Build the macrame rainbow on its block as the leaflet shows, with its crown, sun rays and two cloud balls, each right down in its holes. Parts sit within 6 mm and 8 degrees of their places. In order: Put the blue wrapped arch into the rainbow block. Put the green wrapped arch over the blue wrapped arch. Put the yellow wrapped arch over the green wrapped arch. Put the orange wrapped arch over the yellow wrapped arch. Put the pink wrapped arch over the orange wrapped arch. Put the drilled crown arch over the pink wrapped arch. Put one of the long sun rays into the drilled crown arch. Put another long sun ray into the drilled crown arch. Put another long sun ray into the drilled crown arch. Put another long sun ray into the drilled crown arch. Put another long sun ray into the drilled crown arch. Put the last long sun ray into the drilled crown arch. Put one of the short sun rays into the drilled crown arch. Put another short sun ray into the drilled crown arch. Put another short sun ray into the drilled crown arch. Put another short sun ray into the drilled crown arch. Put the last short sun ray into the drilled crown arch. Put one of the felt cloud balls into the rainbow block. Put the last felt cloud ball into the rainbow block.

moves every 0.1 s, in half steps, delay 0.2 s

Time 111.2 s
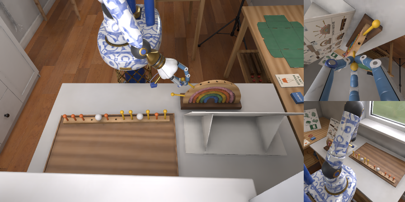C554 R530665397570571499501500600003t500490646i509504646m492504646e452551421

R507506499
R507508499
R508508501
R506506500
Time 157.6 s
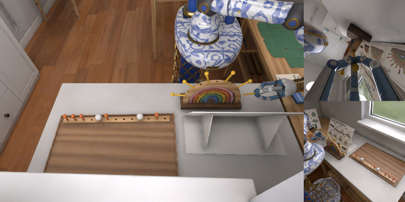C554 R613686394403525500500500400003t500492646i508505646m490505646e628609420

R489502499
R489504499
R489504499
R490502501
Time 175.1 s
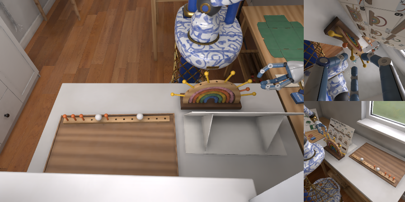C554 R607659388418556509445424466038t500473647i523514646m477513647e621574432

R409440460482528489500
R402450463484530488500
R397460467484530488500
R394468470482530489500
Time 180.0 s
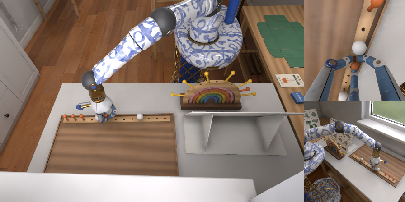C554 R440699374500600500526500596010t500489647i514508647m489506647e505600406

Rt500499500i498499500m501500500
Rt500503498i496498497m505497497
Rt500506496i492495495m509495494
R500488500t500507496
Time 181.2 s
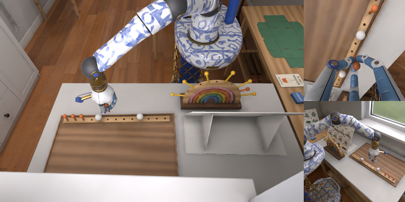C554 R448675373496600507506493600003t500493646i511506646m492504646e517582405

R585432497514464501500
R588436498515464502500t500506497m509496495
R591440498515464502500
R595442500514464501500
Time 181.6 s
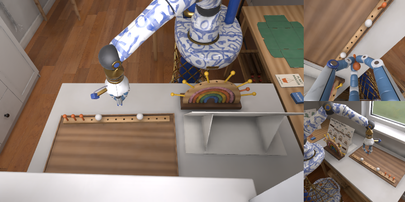C554 R463662373492599513483485597002t500493646i511506646m493504646e529571406

R595446502514464501500
R598450503514464501500
R599454504514464501500e557454541
R600456506514464501500
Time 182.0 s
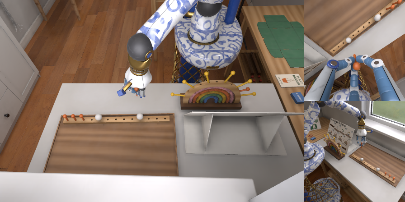C554 R483650373486597519458476588002t500493646i511506646m493504646e545558411

R600458508513462499500
R603462509513462499500
R603464509511464501500
R604468510513464502500
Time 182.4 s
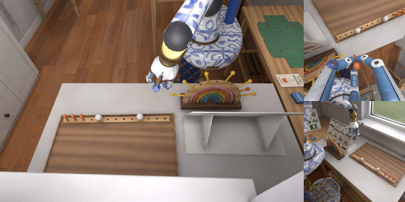C554 R504641375479595523437469571002t500493646i511506646m493504646e557549420

R604470513511464501500
R605474514511464501500
R605476514511464501500
R607480516511464501500
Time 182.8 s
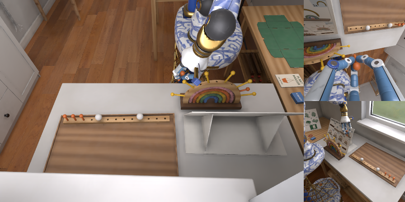C554 R525634377471593523421464549002t500493646i511506646m493504646e565542432

R605484517511464501500
R605490520510464502500
R605492520510464502500
R605498523508464501500
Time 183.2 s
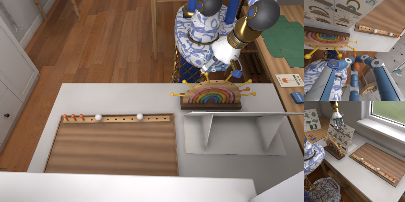C554 R547630380464591521412460524002t500493646i511506646m493504646e570539441

R603504524508464501500i490494494m510497495
R603512527508462501500
R600520530510462502500
R591534532510464502500
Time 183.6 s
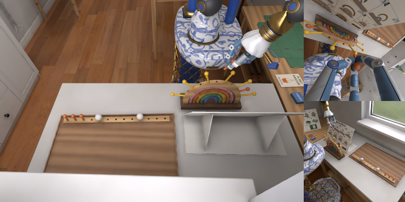C554 R569630385457589515410457497002t500493646i511506646m493504646e573538445

R582550530507464502500
R561568527507464502500t500505498i491496495m508497496
R535580525507466502500t500506497i490495494m509497495
R507580518506472500500
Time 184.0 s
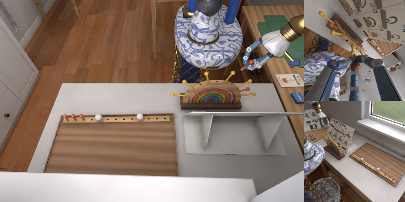C554 R587639391452587508415456470002t500493646i511506646m493504646e580540445

R488572511504476499500i490495495
R480554504502484499500
R483534502
R490514501
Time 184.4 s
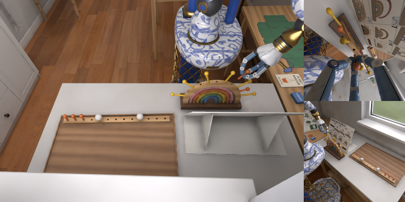C554 R588655394450586502424457451002t500493646i511506646m493504646e587543442

Rt500504498i491496495m507497496
Rt500503498i492497496m506498497
R500500500
hold
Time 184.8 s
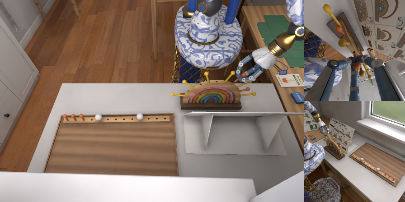C554 R586658394450587501424457451003t500493646i511506646m493504646e588544440

R500504503497498500500
R498506504496496501500
R497508505
R494510502
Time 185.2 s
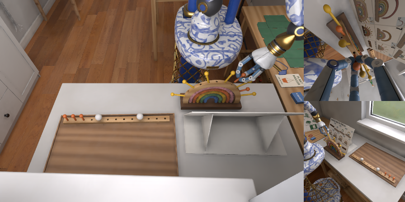C554 R586659395450587499425456450003t500493646i511506646m493504646e588544441

R494510500
R494510500
R494510500
R494508500
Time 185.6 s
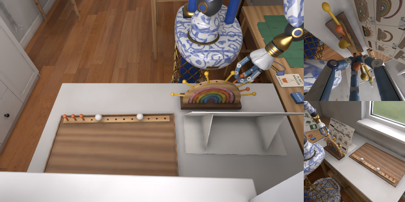C554 R585661395450586498426456450003t500493646i511506646m493504646e588544440

R494508500
R494510502
R494510502
R494510500
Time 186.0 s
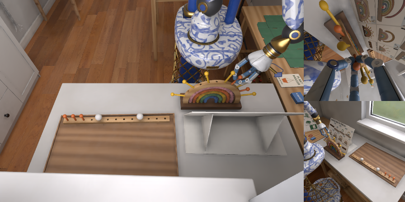C554 R584663395450586498426456450003t500493646i511506646m493504646e589545439

R494508500
R494508500
R496510501
R496510501
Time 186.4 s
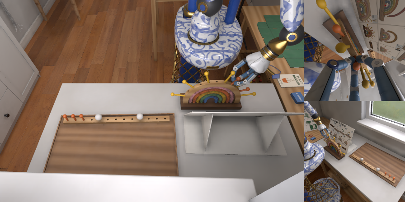C554 R583665395450586498426456450003t500493646i511506646m493504646e590545439

R497506500
R500500500i491497496m507497497
Rt501504498m508496496
hold
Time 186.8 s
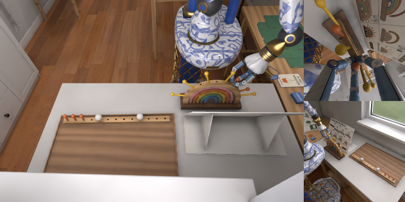C554 R583666395450586498426456450003t500493646i511506646m493504646e590546438

Rm508497496
Ri490497495
hold
Ri491497496m507497496
R499500498t500502499i496499498m503499498
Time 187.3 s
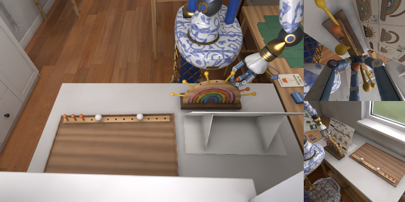C554 R583666395450586498426456450003t500493646i511506646m493504646e590546438

R499500498500498500500t500499500i501500500m500501500
Rm499501500
Rt500498500i501501500m499501500
Rt500498500i502501500m498501500
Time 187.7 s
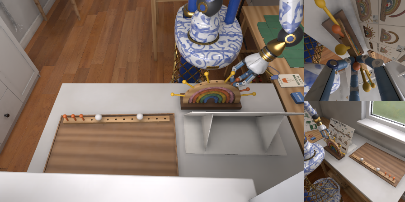C554 R582666395450586498426456450005t500492646i512507646m492505646e590546438

Rt500496500i503502500m497502500
Rt500489500i508505500m491505500
Rt500484500i512507500m487508500
R501496502t500487501i509505501
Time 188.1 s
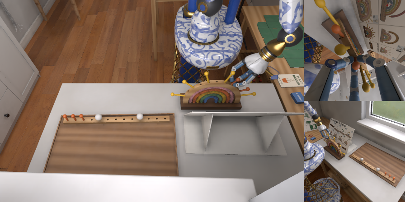C554 R582666395450586498426456450011t500488646i515508646m489506646e590546438

R503492500i504502501
R506486500
R511480501i499500500
R523460499
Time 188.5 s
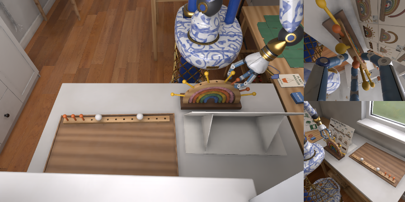C554 R583665395450586498426456450037t500474647i524514647m478513646e590545438

R533438498500502497500
R526422496500504494500
R508414491499504493500
R478420484499504493500
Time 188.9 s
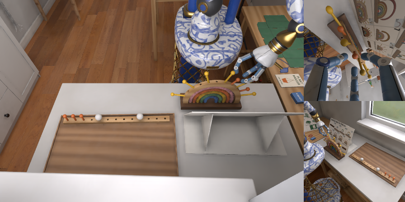C554 R588655395451587498425457450038t500473647i523514647m477514646e587543442

R446432478501506492500
R420454472501506492500
R401478469499506490500
R393498471499506490500
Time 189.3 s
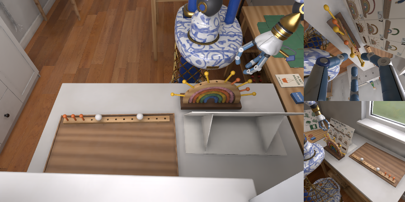C554 R582640391457590499421462453038t500473647i523514647m477514646e576538449

R391512473498506491500
R394524473498506491500
R394534473498506491500
R395540474498506491500
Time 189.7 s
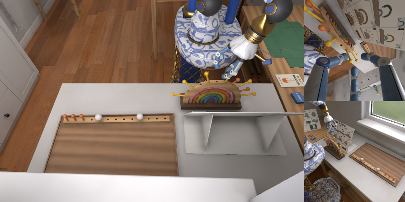C554 R560640385464593500416468457038t500473647i523514647m477514646e568536451

R398544475496506490500
R400546473498506489500
R400548473498504489500
R401550475498504491500
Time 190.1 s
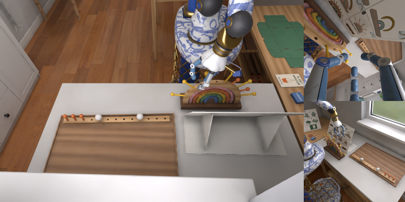C554 R538649380472596501411475461038t500473647i523514647m477514646e565538444

R400548476498506491500
R405542476498506491500
R414536477498504491500
R436524481496502493500
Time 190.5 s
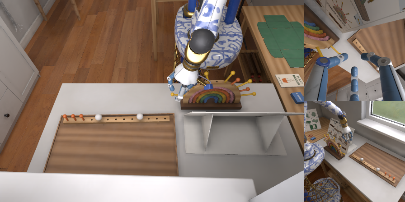C554 R517659375480598502408482465038t500473647i523514647m477514646e559543430

R457512487496502495500
R479504494
R493500498
hold
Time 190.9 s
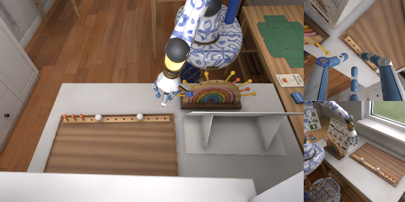C554 R505664371485599501407486467038t500473647i523514647m477514646e550548422

R500500500
hold
B500497500
B498491500
B496483500
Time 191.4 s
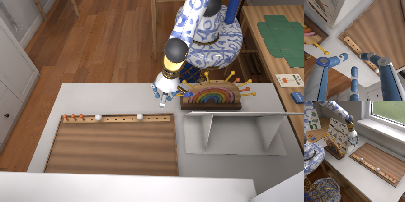C554 R505664371484599500407485467038t500473647i523514647m477514646e550548422

B495475500
B494468500
B493461500
B492456500
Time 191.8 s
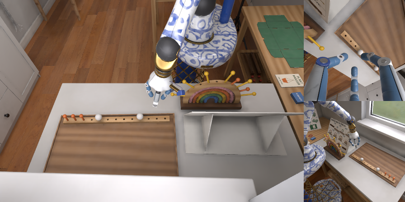C554 R497664373484599500407485467038t500473647i523514647m477514646e543548424

B491453500
B491451500
B491449501
B491450501
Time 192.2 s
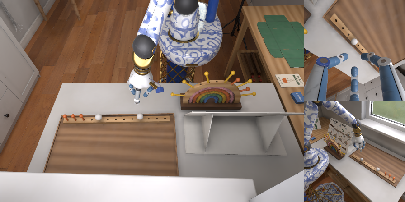C554 R478664378484599500407485467038t500473647i523514647m477514646e525548428

B491452500
B491456500
B492461500
B494467500
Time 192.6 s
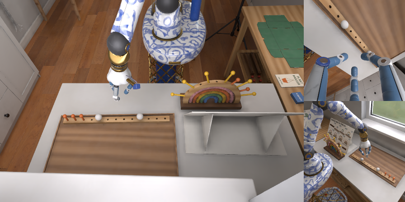C554 R458664382484599500407485467038t500473647i523514647m477514646e505548432

B495474500
B497482500
B498491500
hold
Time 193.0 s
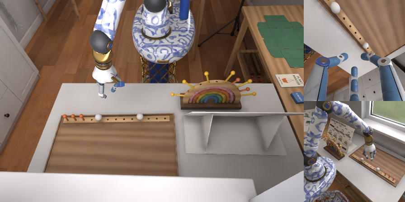C554 R444664385484599500407485467038t500473647i523514647m477514646e489548436

hold
hold
hold
hold
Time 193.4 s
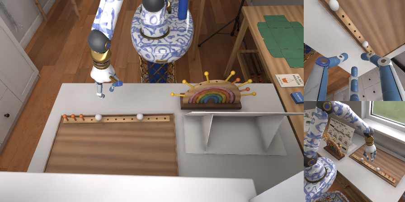C554 R444664386484599500407485467038t500473647i523514647m477514646e488548436

R500500500
R490506498
R478512493
R456520486
R436528479
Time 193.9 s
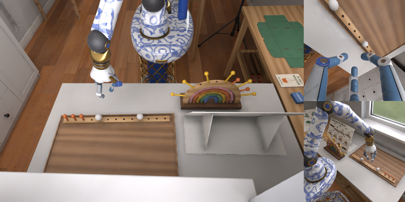C554 R443664385484599500407485467038t500473647i523514647m477514646e488549436

R418532473499502496500
R407536469498506489500
R403542471498508486500
R410550472498506486500
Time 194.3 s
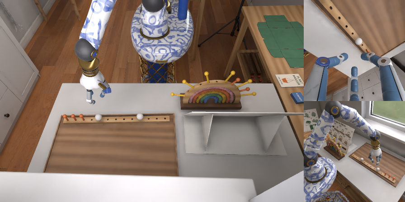C554 R430670381486599501406487468038t500473647i523514647m477514646e480556429

R431558478497506487500
R454562487498506489500
R478550493496504493500
R493534495497502497500
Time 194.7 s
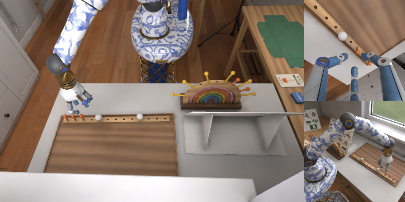C554 R413680375497600501404497473038t500473647i523514647m477514646e462571423

R498516501
hold
hold
hold
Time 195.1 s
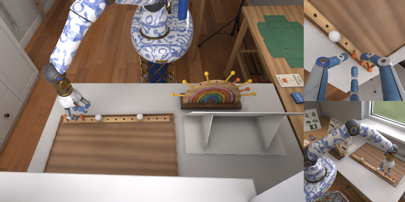C554 R410688375500600500403500475038t500473647i523514647m477514646e457578421

R502516499t500503500i497498500m502499500
R503532497t500505500i495497500m504498500
R502542499t500505500i495497500
R500542500t500505500i495497500m504498500
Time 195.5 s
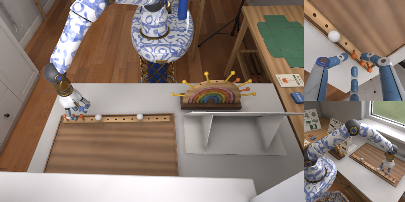C554 R410689375500600500403500475037t500474647i523513647m477513646e457579421

R500532500t500505500i495497500m504497500
R500522500t500505500i495497500
R500510500t500505500i495497500m504497500
Rt500505500i495497499m504498500
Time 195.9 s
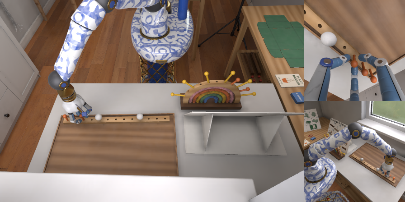C554 R410698374500600500403500475022t500482647i516509647m482510646e455584418

Rt500505500i495497499m504498500
Rt500505500i495497500m504498500
Rt500505500i496497500m504498500
Rt500505500i496497500m504498500
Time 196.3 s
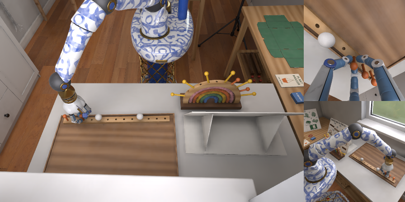C554 R410699374500600500403500475012t500487647i511507647m486508647e455584418

Rt500502500i499499500m502499500
R501498502t500503498i495497497m504497498
R500488500t500507496i491495494m508495495
R500472500t500508495i490494493m510494493
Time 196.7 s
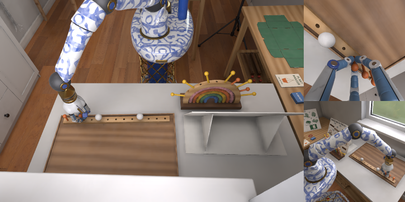C554 R410699374500600500403500475005t500491648i508505648m489507647e455584418

R504446502m510494494
R511424501i491495495
R527408503i491496495
R539400506
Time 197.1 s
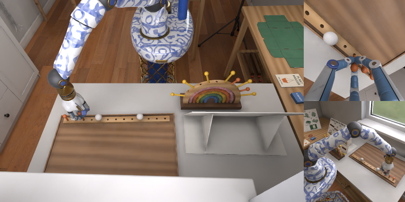C554 R410691375500600500403500475003t500492646i507504646m489506646e458577421

R553402509
R562406510
R570410511
R576414511
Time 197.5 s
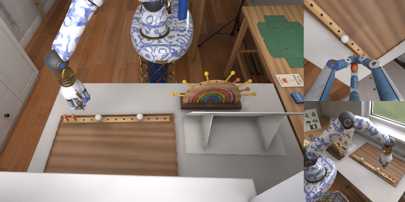C554 R418673376499600499403499475003t500492646i507504646m489506646e465565426

R579418511
R581422511502498499500
R586428513502492499500
R590430512502486499500
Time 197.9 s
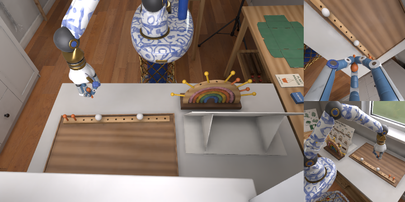C554 R433654378499600499403499475003t500492646i507504646m490506646e477552435

R594434514502480499500
R597438514502472499500
R598444515502470499500
R600448514502470499500
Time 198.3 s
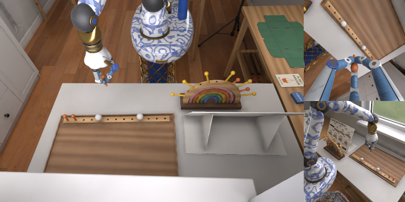C554 R452640380499600499406499466003t500492646i507504646m490506646e487543446

R603454514502468499500
R605458514503468500500
R608464515503468500500
R611470515502468499500
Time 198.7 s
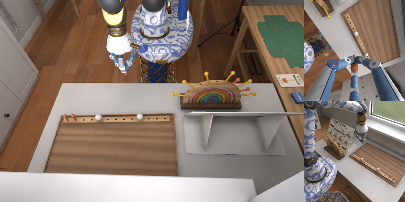C554 R473628383499600499416499445003t500492646i507504646m490506646e494538458

R611476515502468499500
R612482516502470499500
R612490516502470499500
R612498516500468497500
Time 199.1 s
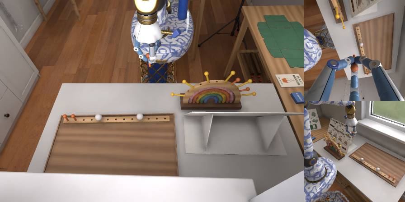C554 R496622387499600499431499427003t500492646i507504646m490506646e498536465

R611506515500468497500
R611514515502470499500
R611524515502470499500
R608532515502468499500
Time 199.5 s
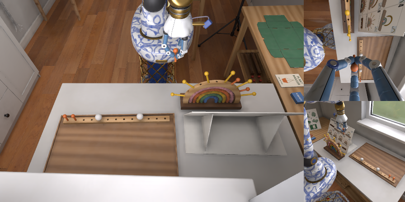C554 R520621390499600499450499414003t500492646i507504646m490506646e501535466

R603542514500468497500
R598550512500470497500
R591564513499470498500
R580574513499470498500
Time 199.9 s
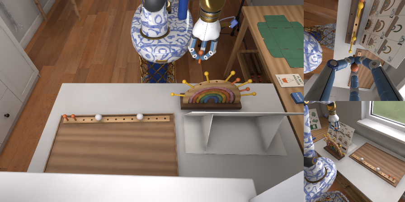C554 R543628393499600500471500404003t500492646i507504646m490506646e507537460

R560578508499472498500
R538574504499476498500
R521560503500484497500
R506538500500492497500
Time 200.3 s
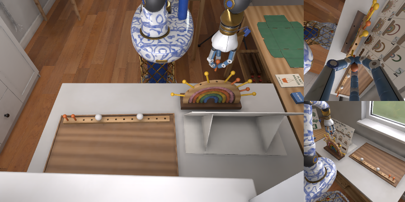C554 R560643395499600500492500400003t500492646i507504646m490506646e515542451

R500518500
hold
hold
hold
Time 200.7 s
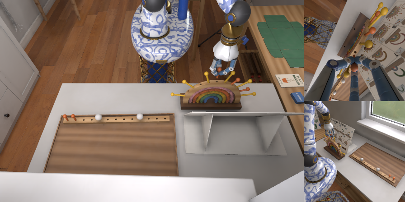C554 R563652396500600500500500400003t500492646i507504646m490506646e517544447

hold
hold
R497500500i491497495m509493494
hold
hold
